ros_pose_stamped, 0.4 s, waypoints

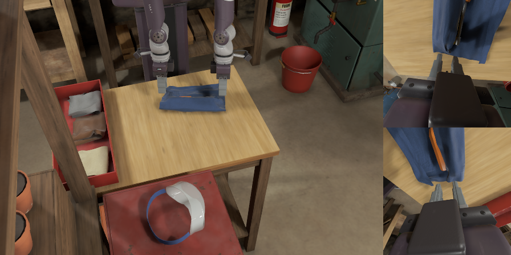R 418 -93 866, 16 -5 -99, 94 -28 17, 28. L 488 123 864, 18 -5 -98, -94 27 -19, 25. Base. Camera 1555 -219 1874, -66 14 -74, 23 97 -3
right_pose: {position: {x: 0.4176, y: -0.0931, z: 0.8656}, orientation: {x: 0.799, y: 0.595, z: 0.049, w: 0.070}}
right_gripper: {position: 0.0279}
left_pose: {position: {x: 0.4884, y: 0.1234, z: 0.8639}, orientation: {x: -0.599, y: 0.795, z: -0.075, w: 0.058}}
left_gripper: {position: 0.0254}
base: {forward: 0.0000, left: 0.0000, turn_left: 0.000}

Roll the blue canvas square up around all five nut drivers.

right_pose: {position: {x: 0.4163, y: -0.0955, z: 0.8800}, orientation: {x: 0.800, y: 0.596, z: 0.037, w: 0.053}}
right_gripper: {position: 0.0309}
left_pose: {position: {x: 0.4885, y: 0.1261, z: 0.8781}, orientation: {x: -0.600, y: 0.797, z: -0.056, w: 0.045}}
left_gripper: {position: 0.0284}
